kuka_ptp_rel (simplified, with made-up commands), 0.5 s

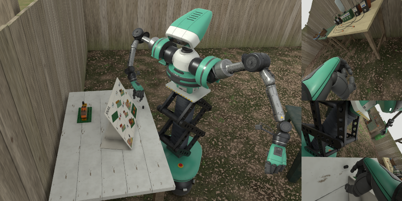R joints 49 102 -78 137 113 -38 -99, 263 -235 66, 25 7 -97, -27 96 0, 24, tips 15 20 124, 15 74 125, 7 44 74, -10 40 66, -21 39 59. L joints 3 131 -72 86 43 30 91, 255 734 173, -1 0 -100, -90 -43 1, 0, tips 17 -37 106, 18 -57 108, 6 -43 74, -10 -40 66, -21 -39 59. Torso joints 230. Base. Camera 1157 872 1001, -57 -61 -55, -75 65 5

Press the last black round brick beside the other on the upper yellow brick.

R: PTP_REL {A1 -3.72, A2 -8.72, A3 -0.18, A4 1.56, A5 -13.87, A6 0.56, A7 8.99}
R: GRIP(23.8)
L: GRIP(0.3)
